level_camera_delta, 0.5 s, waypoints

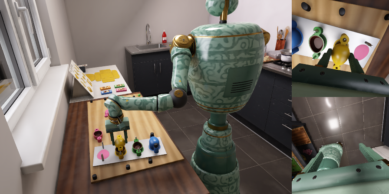R 568 591 1631, 0 100 0, 96 0 27, 110. L -168 607 844, 0 100 0, -98 0 -19, 51. Base. Camera 695, -3 40 91, 100 6 0

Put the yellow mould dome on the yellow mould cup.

R500500500 L498514501500501500497 B500500500
